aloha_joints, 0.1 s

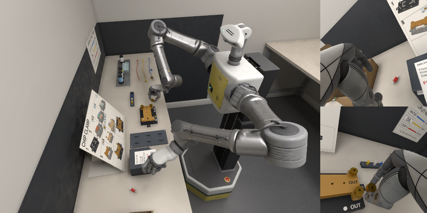R joints 112 40 -111 129 -120 88 -25, 505 -135 88, 24 1 -97, 78 -60 18, 8, tips 16 33 134, 17 67 135, 7 48 68, -11 46 60. L joints 113 95 -122 128 -144 58 -82, 565 420 142, 32 11 -94, -89 -32 -34, 34, tips 14 -16 125, 16 -86 127, 7 -47 80, -11 -43 71. Torso joints 727. Base. Camera 571 818 891, -9 -73 -67, -99 14 -2
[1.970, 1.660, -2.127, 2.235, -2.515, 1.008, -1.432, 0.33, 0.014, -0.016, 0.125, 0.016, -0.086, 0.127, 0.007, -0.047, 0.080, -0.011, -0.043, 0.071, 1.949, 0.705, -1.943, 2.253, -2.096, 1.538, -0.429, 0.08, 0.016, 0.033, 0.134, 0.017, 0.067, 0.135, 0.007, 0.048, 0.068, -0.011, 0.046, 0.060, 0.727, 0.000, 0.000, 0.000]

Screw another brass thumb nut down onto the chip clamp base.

[1.970, 1.660, -2.126, 2.235, -2.515, 1.008, -1.431, 0.33, 0.013, -0.015, 0.125, 0.016, -0.085, 0.126, 0.007, -0.047, 0.080, -0.011, -0.043, 0.070, 1.997, 0.689, -1.950, 2.221, -2.180, 1.307, -0.778, 0.00, 0.017, 0.050, 0.129, 0.019, 0.052, 0.130, 0.007, 0.048, 0.068, -0.011, 0.046, 0.061, 0.728, 0.000, 0.000, 0.000]
